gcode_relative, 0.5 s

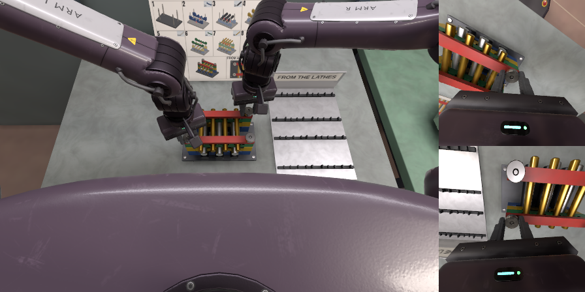R 452 -91 132, 0 0 -100, -16 99 0, 29. L 361 93 131, -1 0 -100, -40 92 0, 29. Base. Head 0 68. Camera 114 0 679, 37 0 -93, 0 -100 0

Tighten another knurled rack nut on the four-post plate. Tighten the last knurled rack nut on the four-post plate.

T1 G91 G1 X-0.6 Y-0.5 Z-0.8 A0.0 B0.0 C-0.6 S39.9
T2 G91 G1 X0.0 Y0.3 Z0.1 A0.2 B-0.4 C-0.1 S39.7
